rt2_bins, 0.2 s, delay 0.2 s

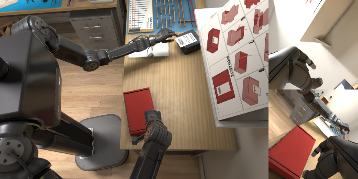R 434 -116 998, 0 0 -100, 4 100 0, 24, tips 12 14 105, 13 64 105, 6 36 63, -8 34 55, -18 33 50. L 670 341 964, 85 11 -51, -51 1 -86, 14, tips 13 -21 104, 13 -57 105, 6 -37 62, -8 -34 55, -18 -32 50. Base. Camera 409 -301 1723, -2 44 -90, 98 -16 -10

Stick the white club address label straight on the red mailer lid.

0 128 128 128 128 128 128 181 128 128 128 128 128 128 128 128 128 128 128 128 128 128 128 128 128 128 128 128 128 211 128 128 128 128 128 128 128 128 128 128 128 128 128 128 128 128 128 128
